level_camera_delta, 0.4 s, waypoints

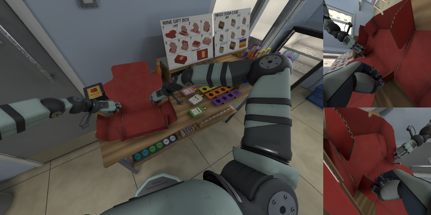R -19 491 438, 0 89 46, -97 12 -23, 2, tips 19 43 101, 20 52 104, 3 62 105, -10 62 103. L -271 492 362, -13 90 43, -96 0 -29, 4, tips 19 -38 103, 19 -47 103, 3 -62 105, -10 -62 102. Base. Camera 1368, 0 79 62, 100 0 0

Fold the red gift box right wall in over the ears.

R507515482505500501499t501525481i497481492m500500500r500501500 L508516482505500502496t505476486i497518491m500500500r500501500 B500500500
